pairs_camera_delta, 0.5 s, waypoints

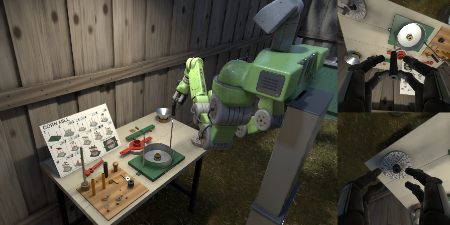R 255 103 1594, -12 81 57, -94 9 -32, 52, tips 19 -34 147, 18 34 147, -18 34 147, -18 -34 147. L 50 -52 1359, -34 77 54, -43 38 -82, 40, tips 19 28 146, 18 -28 146, -18 -16 144, -18 16 144. Base. Camera 932, 7 -89 -46

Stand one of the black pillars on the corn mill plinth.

R: position x=+0 y=+0 z=+1 grip=+1 thumb thumb_x=-1 thumb_y=+0 thumb_z=+0 index index_x=+0 index_y=+0 index_z=+0 middle middle_x=+0 middle_y=+0 middle_z=+0 ring ring_x=+0 ring_y=+0 ring_z=+0 | L: position x=+0 y=+3 z=-1 rotation rx=+0.0 ry=+0.1 rz=-0.3 grip=-1 thumb thumb_x=+0 thumb_y=+0 thumb_z=+0 index index_x=+0 index_y=-1 index_z=+0 middle middle_x=+0 middle_y=+13 middle_z=-6 ring ring_x=+0 ring_y=-13 ring_z=-6 | base forward=+0 left=+0 turn_left=+0.0
